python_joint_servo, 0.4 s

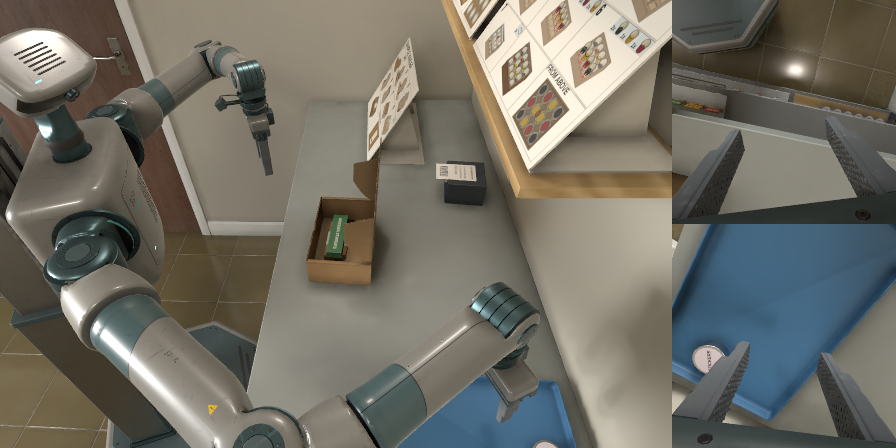R joints 87 62 -79 79 -95 89 -167, 671 -540 111, 15 1 -99, -6 100 0, 70. L joints 89 57 -75 137 -80 100 -99, 419 258 137, 0 0 -100, -1 100 0, 85. Torso joints 611. Base. Camera 352 -789 845, 18 70 -69, 95 -29 -5
right.servo_j([1.527, 1.086, -1.383, 1.376, -1.658, 1.560, -2.917])
right.gripper.move(0.070)
left.servo_j([1.553, 0.988, -1.301, 2.386, -1.392, 1.751, -1.720])
left.gripper.move(0.085)
torso.move(0.611)
base.move(0.000, 0.000, 0.000)

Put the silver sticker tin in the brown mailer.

right.servo_j([1.528, 0.951, -1.455, 0.921, -1.682, 1.422, -2.952])
right.gripper.move(0.073)
left.servo_j([1.557, 0.987, -1.298, 2.385, -1.386, 1.754, -1.720])
torso.move(0.609)
